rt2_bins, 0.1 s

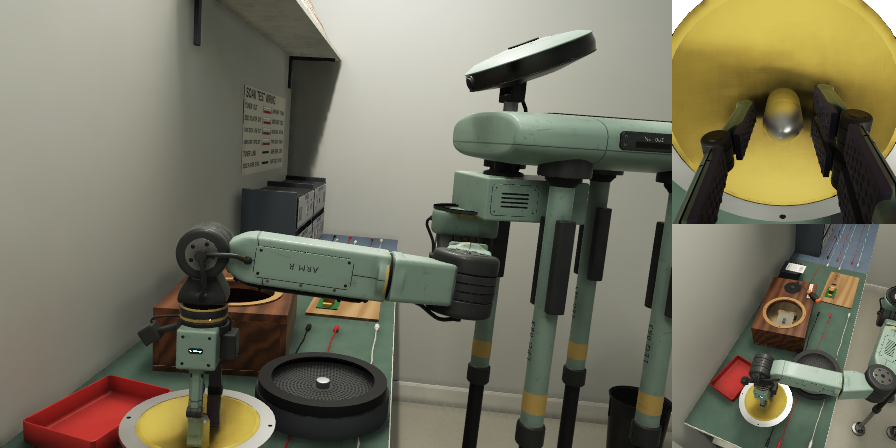R 702 359 57, 0 1 -100, -10 -100 -1, 44. Base. Camera 618 1108 462, -11 -98 -15, -99 10 7

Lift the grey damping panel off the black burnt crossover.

0 128 127 142 128 128 128 162 128 128 128
